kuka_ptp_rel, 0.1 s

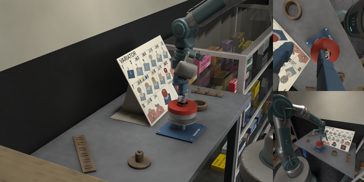R joints -4 8 119 1 53 -51, 454 32 153, 0 1 -100, -82 58 0, 71. Torso joints 92. Base. Camera -420 1112 719, 67 -64 -38, -70 -72 -1

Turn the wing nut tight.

PTP_REL {A1 0.21, A2 -1.15, A3 1.55, A4 0.18, A5 -0.25, A6 -1.89}
